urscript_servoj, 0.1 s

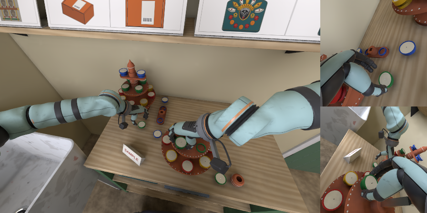R joints 115 66 -97 141 77 -49 67, 372 -45 925, 0 0 -100, 51 86 0, 35, tips 13 15 105, 18 62 106, 3 63 106. L joints 71 62 -67 110 77 -56 40, 529 122 816, 0 0 -100, -71 70 0, 43, tips 13 -11 104, 17 -67 105, 3 -67 105. Torso joints 175. Base. Camera 193 5 1289, 67 5 -74, 6 -100 -1
servoj([2.0031, 1.1475, -1.6908, 2.4528, 1.3467, -0.8482, 1.1778]) # right
rq_move(145) # right
set_thumb([0.013, 0.015, 0.105]) # right
set_index([0.018, 0.062, 0.106]) # right
set_middle([0.003, 0.063, 0.106]) # right
servoj([1.2413, 1.0735, -1.1678, 1.9140, 1.3511, -0.9773, 0.6960]) # left
rq_move(119) # left
set_thumb([0.013, -0.011, 0.104]) # left
set_index([0.017, -0.067, 0.105]) # left
set_middle([0.003, -0.067, 0.105]) # left
set_torso([0.175])
set_base([0.000, 0.000, 0.0000])

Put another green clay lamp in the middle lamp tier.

rq_move(125) # right
set_thumb([0.013, 0.011, 0.105]) # right
set_index([0.018, 0.067, 0.106]) # right
set_middle([0.003, 0.068, 0.106]) # right
rq_move(118) # left
set_base([0.000, 0.000, 0.0001])
